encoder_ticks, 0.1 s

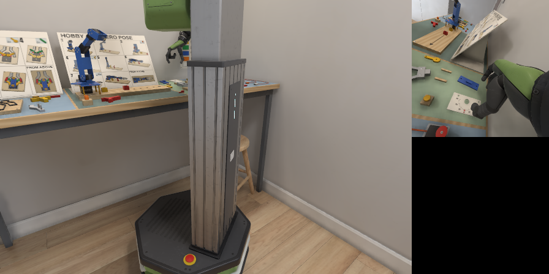R joints -54 106 56 69 72, 382 -557 919, -7 14 -99, 68 73 5, 43, tips 15 7 118, 15 87 120, 6 44 74, -10 40 66. Torso joints 675. Base. Camera -364 715 990, 36 -86 -37, -92 -39 0
1435,3258,2688,2830,2872,43,15,7,118,15,87,120,6,44,74,-10,40,66,675,0,0,2048

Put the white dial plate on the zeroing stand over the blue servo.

1434,3258,2687,2830,2871,43,15,7,118,15,87,120,6,44,74,-10,40,65,647,0,0,2048
